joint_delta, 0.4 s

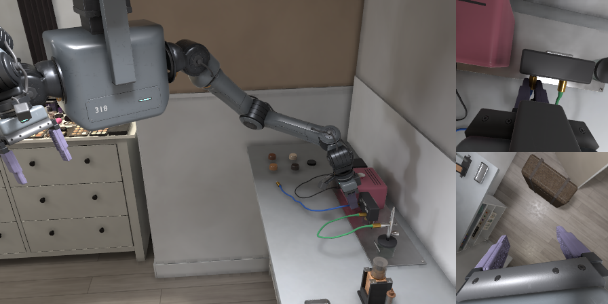R joints -5 119 33 139 -65 31 -36, 356 -280 539, 23 17 -96, 30 -95 -10, 94. L joints 0 43 20 65 -49 -54 88, 397 686 92, 16 30 -94, 87 -49 -1, 13. Torso joints 684. Base. Camera 1224 -344 962, -76 46 -46, 53 85 -3

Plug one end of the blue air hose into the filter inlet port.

R494504503499507498505500 L515515483484537511482487 B500500500
